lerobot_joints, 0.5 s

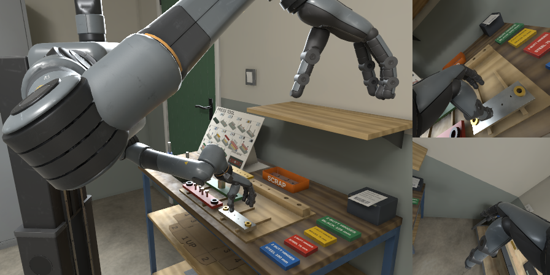R joints 45 72 -12 123 70 -98 48, 544 -267 528, 0 0 -100, 100 0 0, 96, tips 17 -13 122, 29 106 123, 6 107 125, -18 107 121. L joints -20 19 -29 114 -28 -72 70, 409 242 65, 0 1 -100, -81 -59 -1, 60, tips 17 -8 124, 27 -84 125, 6 -85 125, -16 -85 121. Torso joints 792. Base. Camera 390 -765 590, -9 96 -27, 100 9 -3
{"right_j1.pos": 45.4, "right_j2.pos": 72.4, "right_j3.pos": -11.9, "right_j4.pos": 123.3, "right_j5.pos": 70.0, "right_j6.pos": -97.8, "right_j7.pos": 47.6, "right_grip.pos": 100, "right_thumb_x.pos": 16.8, "right_thumb_y.pos": -12.7, "right_thumb_z.pos": 121.9, "right_index_x.pos": 29.1, "right_index_y.pos": 106.0, "right_index_z.pos": 123.5, "right_middle_x.pos": 5.6, "right_middle_y.pos": 107.0, "right_middle_z.pos": 124.6, "right_ring_x.pos": -18.0, "right_ring_y.pos": 106.8, "right_ring_z.pos": 121.1, "left_j1.pos": -20.4, "left_j2.pos": 19.2, "left_j3.pos": -28.7, "left_j4.pos": 114.4, "left_j5.pos": -27.5, "left_j6.pos": -72.5, "left_j7.pos": 69.9, "left_grip.pos": 63, "left_thumb_x.pos": 16.9, "left_thumb_y.pos": -8.1, "left_thumb_z.pos": 123.7, "left_index_x.pos": 27.0, "left_index_y.pos": -84.4, "left_index_z.pos": 125.1, "left_middle_x.pos": 5.6, "left_middle_y.pos": -85.2, "left_middle_z.pos": 124.7, "left_ring_x.pos": -16.0, "left_ring_y.pos": -85.0, "left_ring_z.pos": 121.1, "t1.pos": 792.2, "forward.pos": 0.0, "left.pos": 0.0, "turn_left.pos": 0.0}

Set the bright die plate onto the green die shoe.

{"right_j1.pos": 45.3, "right_j2.pos": 72.4, "right_j3.pos": -11.8, "right_j4.pos": 123.4, "right_j5.pos": 70.0, "right_j6.pos": -97.8, "right_j7.pos": 47.6, "right_grip.pos": 100, "right_thumb_x.pos": 16.8, "right_thumb_y.pos": -12.7, "right_thumb_z.pos": 121.9, "right_index_x.pos": 29.1, "right_index_y.pos": 105.9, "right_index_z.pos": 123.5, "right_middle_x.pos": 5.6, "right_middle_y.pos": 107.0, "right_middle_z.pos": 124.6, "right_ring_x.pos": -18.0, "right_ring_y.pos": 106.8, "right_ring_z.pos": 121.1, "left_j1.pos": -21.9, "left_j2.pos": 17.1, "left_j3.pos": -32.6, "left_j4.pos": 114.8, "left_j5.pos": -31.8, "left_j6.pos": -73.8, "left_j7.pos": 72.0, "left_grip.pos": 63, "left_thumb_x.pos": 17.1, "left_thumb_y.pos": -8.1, "left_thumb_z.pos": 123.7, "left_index_x.pos": 26.6, "left_index_y.pos": -84.7, "left_index_z.pos": 125.1, "left_middle_x.pos": 5.6, "left_middle_y.pos": -85.1, "left_middle_z.pos": 124.7, "left_ring_x.pos": -15.7, "left_ring_y.pos": -85.2, "left_ring_z.pos": 121.1, "t1.pos": 792.5, "forward.pos": 0.0, "left.pos": 0.0, "turn_left.pos": 0.0}
